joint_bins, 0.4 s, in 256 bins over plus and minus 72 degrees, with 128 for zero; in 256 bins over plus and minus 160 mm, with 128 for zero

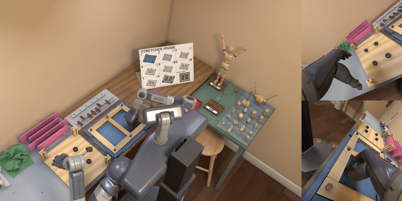R joints 72 66 -90 102 101 -82 -60, 361 -202 16, -10 -1 -99, -2 100 -1, 7, tips 15 31 124, 16 63 125, 7 45 63, -10 43 56, -22 42 51. L joints -99 -66 140 129 76 -112 27, 347 321 203, 0 0 -100, -100 0 0, 96, tips 15 12 123, 21 -106 124, 4 -106 125, -13 -107 122, -28 -104 102. Torso joints 500. Base. Camera -335 658 1571, 37 -54 -76, -76 -64 9

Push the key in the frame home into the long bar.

128 129 129 128 129 128 129 32 128 126 128 127 129 128 128 127 133 128 126 133 128 127 131 128 128 128 128 128 128 128 255 128 128 128 128 128 128 128 128 128 128 128 128 128 128 128 128 128 128 128
